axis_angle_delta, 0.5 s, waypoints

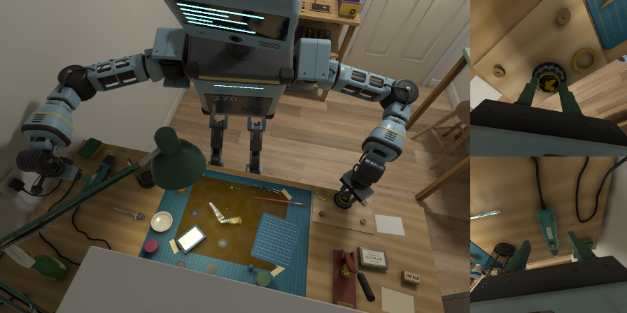R 428 -575 882, -27 5 -96, -19 -98 1, 74. L 392 457 807, 0 0 -100, -84 -55 0, 43. Base. Camera 880 13 1760, -56 -1 -83, -6 100 3

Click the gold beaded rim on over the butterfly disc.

right position: -0.1 0.0 -0.1; rotation: 0.02 0.04 -1.00 0.9
left position: 0.0 -0.2 0.6; rotation: -0.16 0.19 -0.97 0.6; gripper: 6.1
base: 0.0 0.0 0.0
